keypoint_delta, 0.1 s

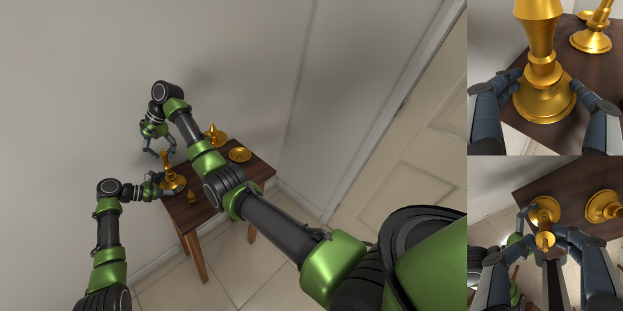R -267 493 556, 1 100 1, 93 -2 36, 30, tips 0 -25 145, 12 22 147, -12 23 147. L -269 648 547, 41 46 79, 85 11 -51, 76, tips 0 48 146, 12 -43 147, -12 -48 147. Base. Camera 1478, 0 67 74, 100 0 0

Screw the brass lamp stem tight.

R501499501515499498476501499t500511500i500491500m500488500 L500503500486501507512504492t500496500i500499500m500504500
